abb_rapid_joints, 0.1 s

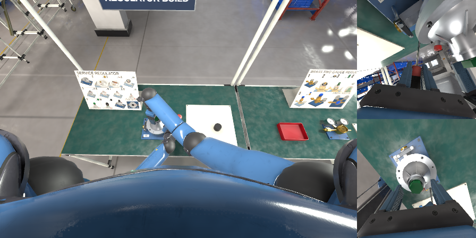R joints -42 32 63 0 -95 150, 485 150 184, 0 0 -100, 95 -31 0, 72. L joints -38 -14 95 -54 -36 29, 481 42 151, 88 -8 -47, 34 78 52, 25. Torso joints 845. Base. Camera 93 1 942, 45 1 -89, 2 -100 0
T_ROB_R: MoveAbsJ [-42.0,32.5,62.9,0.2,-95.2,149.9], vmax, fine, tool0;
T_ROB_R: g_MoveTo 71.9;
T_ROB_L: MoveAbsJ [-37.6,-13.9,95.1,-54.2,-36.1,28.6], vmax, fine, tool0;
T_ROB_L: g_MoveTo 25.3;
Set_torso [845.0];
Set_base [0.0,0.0,0.0];

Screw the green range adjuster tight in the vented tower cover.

T_ROB_R: MoveAbsJ [-42.0,32.5,65.3,0.2,-97.7,149.9], vmax, fine, tool0;
T_ROB_L: MoveAbsJ [-37.7,-13.9,95.1,-54.3,-36.3,28.8], vmax, fine, tool0;
T_ROB_L: g_MoveTo 0.0;
